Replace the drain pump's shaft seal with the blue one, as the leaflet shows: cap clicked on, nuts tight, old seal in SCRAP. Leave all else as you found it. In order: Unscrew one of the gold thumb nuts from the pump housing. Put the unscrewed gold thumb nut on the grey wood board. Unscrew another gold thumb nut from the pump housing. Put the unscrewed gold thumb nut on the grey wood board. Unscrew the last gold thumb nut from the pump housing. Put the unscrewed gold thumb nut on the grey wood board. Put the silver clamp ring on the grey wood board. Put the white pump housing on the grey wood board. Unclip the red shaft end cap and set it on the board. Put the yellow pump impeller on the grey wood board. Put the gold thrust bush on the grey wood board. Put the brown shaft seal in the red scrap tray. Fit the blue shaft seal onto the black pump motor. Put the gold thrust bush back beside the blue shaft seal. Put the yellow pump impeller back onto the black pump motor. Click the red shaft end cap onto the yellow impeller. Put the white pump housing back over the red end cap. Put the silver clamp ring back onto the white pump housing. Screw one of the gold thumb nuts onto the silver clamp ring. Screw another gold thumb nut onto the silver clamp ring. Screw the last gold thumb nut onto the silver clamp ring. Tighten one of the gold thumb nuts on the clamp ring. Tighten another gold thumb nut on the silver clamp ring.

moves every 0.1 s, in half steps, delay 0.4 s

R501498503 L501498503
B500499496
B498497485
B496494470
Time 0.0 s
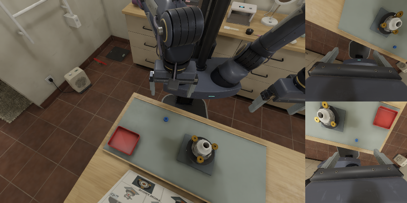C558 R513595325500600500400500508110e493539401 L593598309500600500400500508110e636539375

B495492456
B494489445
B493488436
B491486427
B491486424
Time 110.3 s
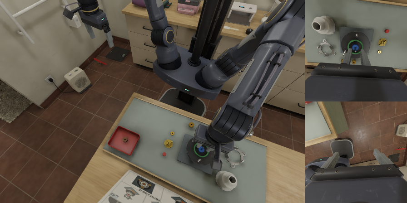C558 R439595400500600500418500557110e487539462 L544632291500600500408500540027e589545349

L440560555
L454572543
L473570526
L486562515
L497542505
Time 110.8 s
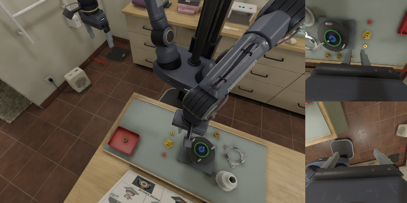C558 R439595400500600500418500557110e487539462 L526637307500600500408500540027e579545351

L501526503
hold
L502502501
hold
hold
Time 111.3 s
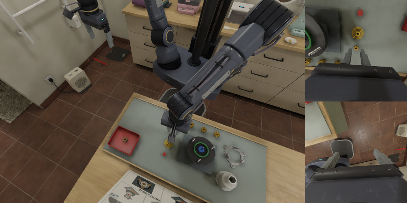C558 R439595400500600500418500557110e487539462 L520653312500600500408500540027e572549348

L502512501
L502524501
L502524501
L502516501500500500485
L502510501
hold
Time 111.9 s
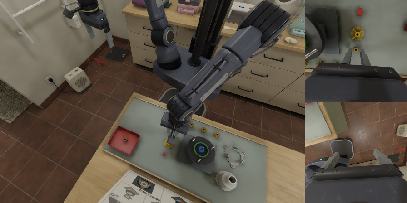C558 R439595400500600500418500557110e487539462 L520657312500600500408500540027e571550347

hold
hold
hold
L502488501
L503472499
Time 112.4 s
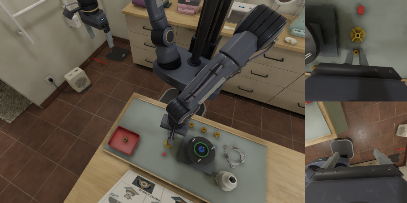C558 R439595400500600500418500557110e487539462 L520659312500600500408500540017e570551347

L504448498
L509428496
L520410486
L533404475
L552418459
L569440445
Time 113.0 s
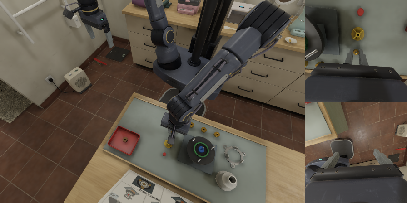C558 R439595400500600500418500557110e487539462 L520652311500600500408500540017e574548349

L577466436
L577482436
L566498446
L552508459
L533514475
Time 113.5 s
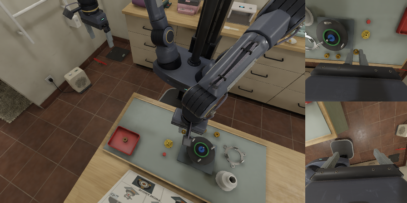C558 R439595400500600500418500557110e487539462 L533631301500600500408500540017e586544351

L516514489
L506510497
hold
hold
hold
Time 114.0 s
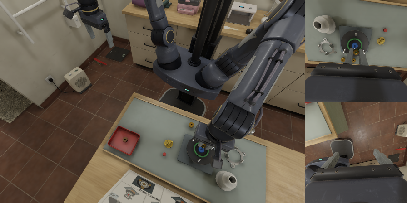C558 R439595400500600500418500557110e487539462 L546633289500600500408500540017e589545348

L501500503
L501504503
L502506501
L502504501
L502502501
hold
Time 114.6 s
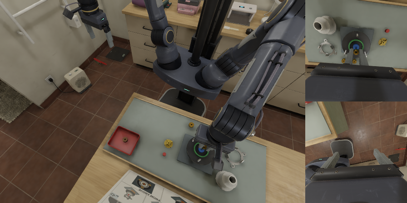C558 R439595400500600500418500557110e487539462 L546634289500600500408500540017e589546348

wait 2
L501508503
L501518503
L502524501
L502526501
L502520501
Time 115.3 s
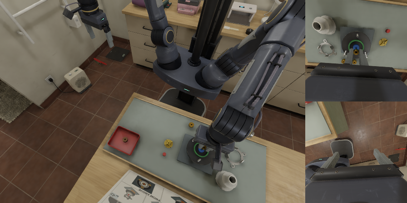C558 R439595400500600500418500557110e487539462 L546635289500600500408500540017e589546347

L502514501500500500510
hold
hold
hold
hold
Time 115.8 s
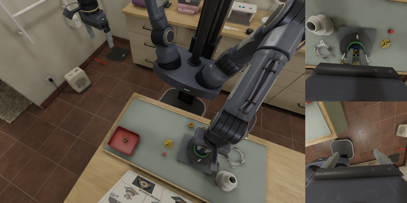C558 R439595400500600500418500557110e487539462 L546641289500600500408500540017e588547346

hold
L501488503
L501476503
L502466501
L499462502
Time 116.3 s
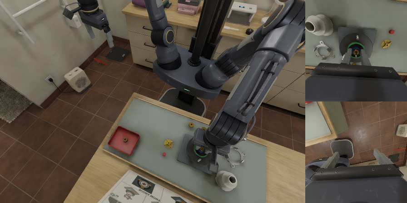C558 R439595400500600500418500557110e487539462 L546642289500600500408500540027e587547345

L484460507
L464462514500500500504
L438484522
L417508528
L409530532
